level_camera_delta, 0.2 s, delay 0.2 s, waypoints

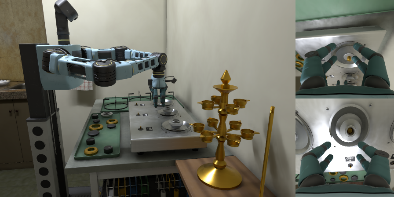R 52 302 1083, 1 100 -1, 4 -1 -100, 62, tips 19 -39 131, 19 39 131, -19 39 131, -19 -39 131. L 60 309 1322, 0 98 -20, 100 0 1, 40, tips 19 28 131, 19 -28 131, -19 -28 131, -19 28 131. Base. Camera 1302, 0 25 97, 100 2 0

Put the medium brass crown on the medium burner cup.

R366518537501502502502t500499500i500502500m500501500r500498500 L499500499499499500501t500500500i500501500m500499500r500500500 B500500500
